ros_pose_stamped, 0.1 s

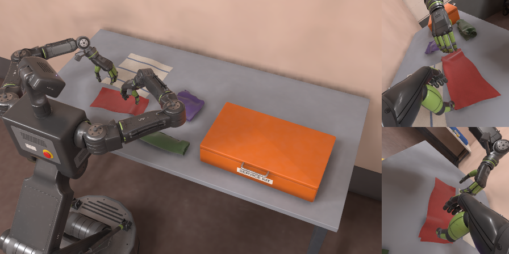R 465 -90 78, 3 0 -100, 13 99 0, 50, tips 15 14 124, 21 79 125, 4 79 125, -13 79 122, -28 82 109. L 533 100 77, -14 -3 -99, -18 98 0, 50, tips 15 -14 124, 21 -80 125, 4 -80 125, -12 -80 122, -27 -82 110. Base. Camera -788 -1031 1562, 60 30 -74, 42 -91 -2
right_pose: {position: {x: 0.4652, y: -0.0901, z: 0.0781}, orientation: {x: 0.068, y: 0.998, z: -0.001, w: 0.017}}
right_gripper: {position: 0.0497}
right_thumb: {thumb_x: 0.0149, thumb_y: 0.0143, thumb_z: 0.1242}
right_index: {index_x: 0.0210, index_y: 0.0788, index_z: 0.1248}
right_middle: {middle_x: 0.0037, middle_y: 0.0793, middle_z: 0.1250}
right_ring: {ring_x: -0.0125, ring_y: 0.0794, ring_z: 0.1216}
right_little: {little_x: -0.0278, little_y: 0.0815, little_z: 0.1089}
left_pose: {position: {x: 0.5334, y: 0.0998, z: 0.0775}, orientation: {x: 0.088, y: -0.993, z: 0.008, w: 0.072}}
left_gripper: {position: 0.0503}
left_thumb: {thumb_x: 0.0148, thumb_y: -0.0142, thumb_z: 0.1242}
left_index: {index_x: 0.0210, index_y: -0.0796, index_z: 0.1250}
left_middle: {middle_x: 0.0040, middle_y: -0.0795, middle_z: 0.1251}
left_ring: {ring_x: -0.0123, ring_y: -0.0798, ring_z: 0.1218}
left_little: {little_x: -0.0272, little_y: -0.0818, little_z: 0.1097}
base: {forward: 0.0000, left: 0.0000, turn_left: 0.000}

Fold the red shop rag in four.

right_pose: {position: {x: 0.4530, y: -0.0892, z: 0.0781}, orientation: {x: 0.015, y: 1.000, z: 0.002, w: 0.022}}
right_gripper: {position: 0.0499}
right_thumb: {thumb_x: 0.0150, thumb_y: 0.0141, thumb_z: 0.1242}
right_index: {index_x: 0.0210, index_y: 0.0789, index_z: 0.1248}
right_middle: {middle_x: 0.0037, middle_y: 0.0794, middle_z: 0.1250}
right_ring: {ring_x: -0.0125, ring_y: 0.0796, ring_z: 0.1216}
right_little: {little_x: -0.0277, little_y: 0.0814, little_z: 0.1089}
left_pose: {position: {x: 0.5326, y: 0.0984, z: 0.0774}, orientation: {x: 0.031, y: -0.997, z: 0.009, w: 0.072}}
left_gripper: {position: 0.0507}
left_thumb: {thumb_x: 0.0149, thumb_y: -0.0140, thumb_z: 0.1242}
left_index: {index_x: 0.0210, index_y: -0.0797, index_z: 0.1250}
left_middle: {middle_x: 0.0040, middle_y: -0.0798, middle_z: 0.1250}
left_ring: {ring_x: -0.0123, ring_y: -0.0800, ring_z: 0.1218}
left_little: {little_x: -0.0272, little_y: -0.0820, little_z: 0.1096}
base: {forward: 0.0000, left: -0.0002, turn_left: 0.000}
